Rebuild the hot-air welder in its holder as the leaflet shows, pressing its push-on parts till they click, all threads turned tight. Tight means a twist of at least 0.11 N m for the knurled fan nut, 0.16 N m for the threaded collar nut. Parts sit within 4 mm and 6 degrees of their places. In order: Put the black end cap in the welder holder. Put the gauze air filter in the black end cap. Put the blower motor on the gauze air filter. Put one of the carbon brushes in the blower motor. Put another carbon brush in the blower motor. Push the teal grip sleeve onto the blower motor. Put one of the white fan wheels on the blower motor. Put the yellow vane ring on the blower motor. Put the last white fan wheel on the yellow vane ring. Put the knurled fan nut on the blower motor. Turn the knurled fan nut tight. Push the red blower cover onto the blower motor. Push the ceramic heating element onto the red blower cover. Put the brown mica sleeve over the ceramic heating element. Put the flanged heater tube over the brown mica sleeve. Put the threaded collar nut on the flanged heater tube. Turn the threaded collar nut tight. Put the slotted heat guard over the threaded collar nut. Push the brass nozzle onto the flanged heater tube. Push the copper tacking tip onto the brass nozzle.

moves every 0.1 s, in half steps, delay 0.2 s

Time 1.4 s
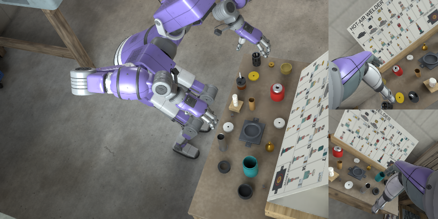C555 R460810440500600500590500456096t515488623i521606624m504606625r487607622e364757459 L515815513500600500410500543096t515512623i521394624m504394625r487393622e526775592

hold
R500496500 L500496500
R499488502e495504485 L500486500e506508494
R499474502e494498477 L499474502e509508489
R500464500e495486478 L500464500e505496492
R500456500500500500500e496482481 L500456500e504488491
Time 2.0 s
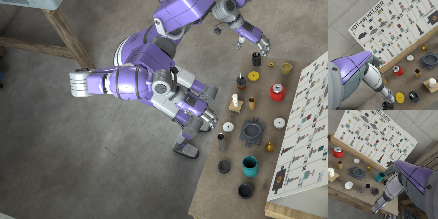C555 R460807440500600500590500456096t515488623i521606624m504606625r487607622e363757456 L515812513500600500410500543096t515512623i521394624m504394625r487393622e527776590

R500450500e497480482 L498450499e501482491
R500452500e498476484 L498454499e500478493
R500460500500500500500e499472490 L500462500e499478494
R500462500e498472492 L500462500498500499500e499478497
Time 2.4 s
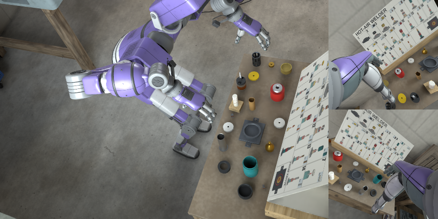C555 R460797440500600500590500456096t515488623i521606624m504606625r487607622e363753452 L515802513500600500410500543096t515512623i521394624m504394625r487393622e527772589

R500466500e499472490 L500466500e499478497
R500464500e499472490 L500462500e498474496
R500460500e499472490 L500460500e498472496
R500456500e501470491 L500458500e497472493
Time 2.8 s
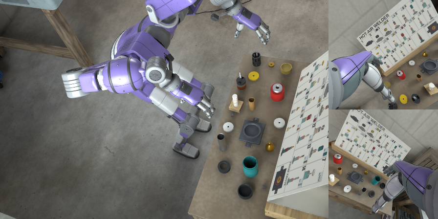C555 R460789440500600500590500456096t515488623i521606624m504606625r487607622e363746450 L515793513500600499410501543096t515512623i521394624m504394625r487393622e526767588

R500460500e500470493 L500460500e498472496
R500466500e500472493 L500466500e498474496
R501464498e501472491 L500464500501500498500e498474496
R501462498e501470491 L500462500e498474496
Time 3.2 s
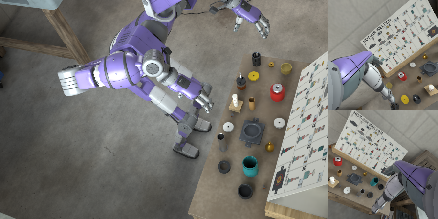C555 R460780440500600500590500456096t515488623i521606624m504606625r487607622e363740449 L515785513500600499410501543096t515512623i521394624m504394625r487393622e526761587

R500462500e501470491 L500460500e498474496
R500460500e499470490 L500462500e498476496
R500462500e500470488 L500464500e496478495
R502468501e501470487 L500468500e497480498
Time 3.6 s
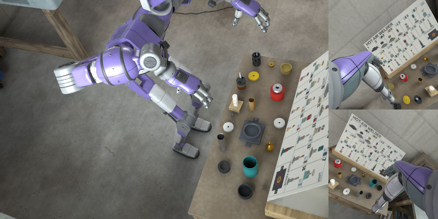C555 R460771440500600500590500456096t515488623i521606624m504606625r487607622e363733447 L515776513501600500410501543096t515512623i521394624m504394625r487393622e525755586

R502476501e501474487 L503476499e497486498
Re503490488 L503492499501500503500e499504494
R501500498 Le500510493
hold
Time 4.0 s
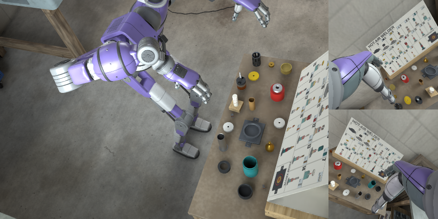C555 R460766440500600500590500456096t515488623i521606624m504606625r487607622e364729444 L515771513500600500410500543096t515512623i521394624m504394625r487393622e524753586

R500496500500500500500
hold
hold
B501499500
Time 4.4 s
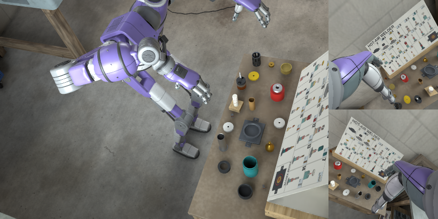C555 R461767440500600500590500456096t515488623i521606624m504606625r487607622e364729444 L515772513500600500410500543096t515512623i521394624m504394625r487393622e524754585

B502495501
B504489503
B507482505
B509477506
B511473507
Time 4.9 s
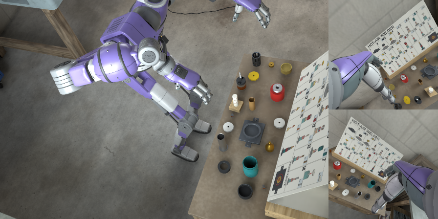C555 R461766437500600500590500457096t515488623i521606624m504606625r487607622e365729439 L515771511500600500410500543096t515512623i521394624m504394625r487393622e524753581

B512469509
B513467509
B514465510
L499500497 B514465510
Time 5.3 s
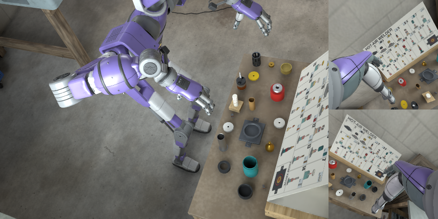C555 R463766425500600500591500459096t515488623i521606624m504606625r487607622e367729424 L515772499500600500409500541096t515512623i521394624m504394625r487393622e522753570

B514465509
B513466509
B512469509
B511473508
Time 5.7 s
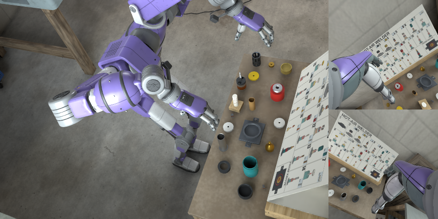C555 R465766410500600500592500462096t515488623i521606624m504606625r487607622e369729406 L516772486500600500407500538096t515512623i521394624m504394625r487393622e520753557

B509477506
B508481505
B506486504
B503492502
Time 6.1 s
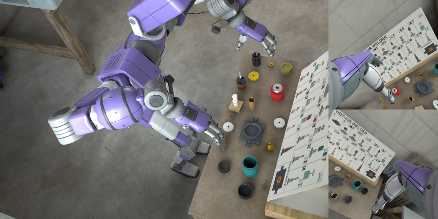C555 R468767399500600500593500464096t515488623i521606624m504606625r487607622e371729394 L516772476500600500407500536096t515512623i521394624m504394625r487393622e520753548

hold
hold
hold
hold
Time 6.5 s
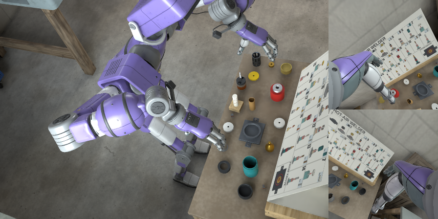C555 R468766396500600500593500464096t515488623i521606624m504606625r487607622e372729392 L516772473500600500406500535096t515512623i521394624m504394625r487393622e519753546

hold
hold
Li501500500r500505501
Lm501500500r500528499
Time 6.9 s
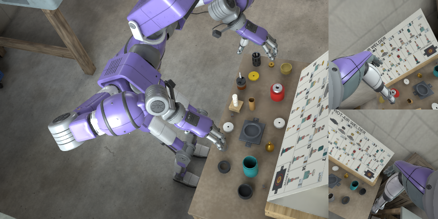C555 R468766396500600500593500464096t515488623i521606624m504606625r487607622e372729392 L516772473500600500406500535096t515512623i521394624m504394625r487393622e519753546

Li502500500m502500500r501560477
Lr502559452
Lr504535447
hold
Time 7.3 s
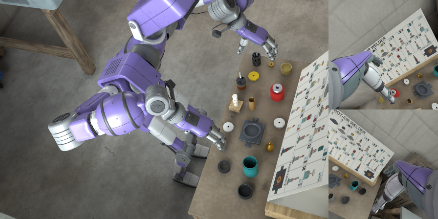C555 R468766396500600500593500464096t515488623i521606624m504606625r487607622e372729392 L516772473500600500406500535096t515512623i523395624m505394625r485440611e519753546

Lr500501490
Lr500500497
hold
Ri501500500r500495501
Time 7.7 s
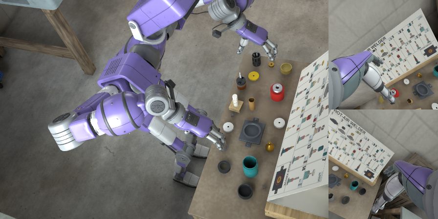C555 R468766396500600500593500464096t515488623i521606624m504606625r487607622e372729392 L516771473500600500406500535096t515512623i523394624m506394625r490460567e519753546

Rm501500500r500472499
Ri502500500m502500500r501440477
Rr502441452
Rr505466451
Rr502492467
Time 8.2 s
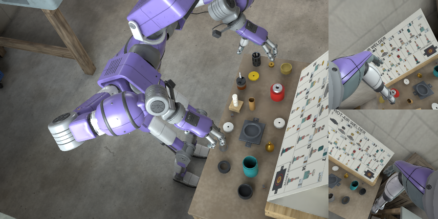C555 R468766396500600500593500464096t515488623i523605624m506606625r488548600e372729392 L516771473500600500406500535096t515512623i523394624m506394625r490460566e519753546

hold
Rr500500495
Rr500500498
R503504499500496500500
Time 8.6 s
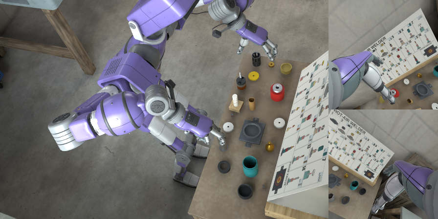C555 R468766396500600500593500464096t515488623i523606624m506606625r490540567e372729392 L516771473500600500406500535096t515512623i523394624m506394625r490460566e519753546

R509510497499490502500e511516486
R516518494498484503500e522530474
R521528490498476503500e527546465
R526536486496470502500e532558461
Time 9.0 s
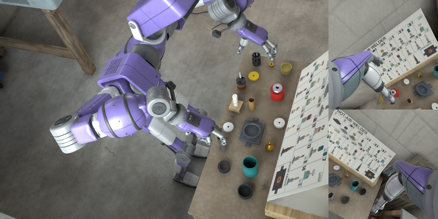C555 R470769395499600499596501471096t515488623i523606624m506606625r490540566e374732389 L516772473500600500406500535096t515512623i523394624m506394625r490460566e519754546

R530548483496466502500e540574459
R532558480497464501500e538588463
R530568479497462501500e541598469
R527578480497464501500e535608479
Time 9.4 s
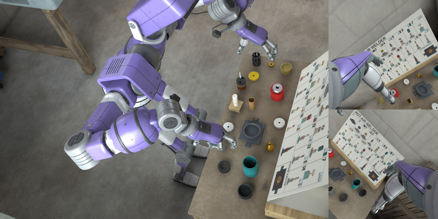C555 R476779392498600497600502496096t515488623i523606624m506606625r490540566e382748380 L516772473500600500406500535096t515512623i523394624m506394625r490460566e519753546

R525590480500466500500e536618488
R518592483501470498500e523616501
R511600486501472498500e519614512
R503596488501476498500e513602520
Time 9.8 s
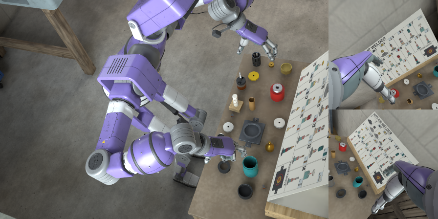C555 R481797387499600497598502521096t515488623i523606624m506606625r490540566e389773377 L516772473500600500406500535096t515512623i523394624m506394625r490460566e519753546

R499592494503478499500e507592526
R494580498503484499500e503576528
R493566500502488501500e500560526
R492552502502490501500e500544522
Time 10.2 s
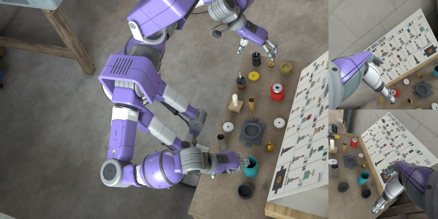C555 R481817386500600499593500537096t515488623i523606624m506606625r490540566e391793383 L516771473500600500406500535096t515512623i523394624m506394625r490460566e519753546

R496530502e500524512
R499514502
hold
hold
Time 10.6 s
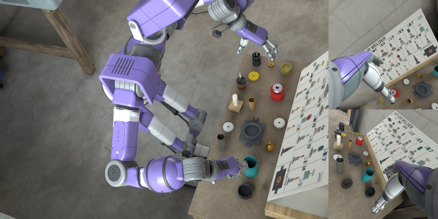C555 R480825386500600500591500541096t515488623i523606624m506606625r490540566e391799386 L516772473500600500406500535096t515512623i523394624m506394625r490460566e519754546

hold
R504506500t500504501i501493501m500496500
R512518500500498500500t500510501i501492501m500490500
R519548500501496498500t500509501i500493501m500495500
R523576501501494498500i500497500m500495500
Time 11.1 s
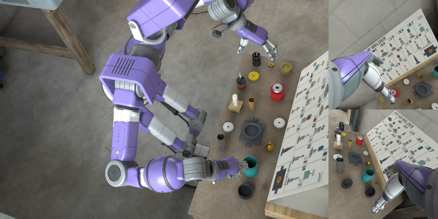C555 R481826386500600500591500541096t515490624i524601625m506604625r490540566e392800386 L516771473500600500406500535096t515512623i523394624m506394625r490460566e519753546

R527600503500492500500t500504501i500497500
R529610502501492498500t500512502i500493501m500493500r500500497
R527602503499494497500t500499500i500500499m500498500r500500499
R522586502499496497500t500497499i500502500
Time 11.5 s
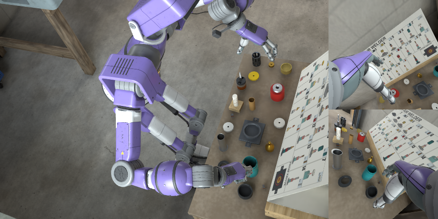C555 R486844387500600501589500546083t515499625i524595625m506597625r490540566e397808390 L516771473500600500406500535096t515512623i523394624m506394625r490460566e519753546

R516562501498496499500r500500502
R510544499r500500501
R507524500
R502512501
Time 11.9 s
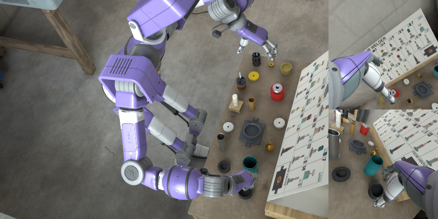C555 R491861387501600501587499549083t515498624i524596626m506596625r490540566e401814394 L516771473500600500406500535096t515512623i523394624m506394625r490460566e519753546

R500504500
hold
hold
hold
